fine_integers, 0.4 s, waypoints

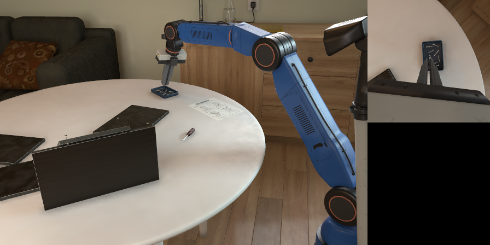R 1178 152 813, 36 8 -93, -11 -98 -13, 7. Camera -438 981 1457, 79 -45 -43, -51 -86 -4
117769,15237,81320,-29742,2073,-5412,722

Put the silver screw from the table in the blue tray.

119210,14366,78911,-29625,2450,-5525,704
